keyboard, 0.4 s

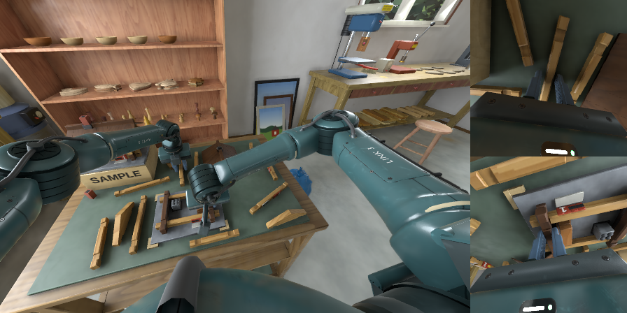R -81 450 291, -8 94 34, -97 0 -24, 14. L -234 472 485, -5 99 16, 96 0 29, 27. Base. Camera 501, 0 64 77, 100 0 0

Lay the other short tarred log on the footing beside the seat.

R> f1 z15 L> f1 x16
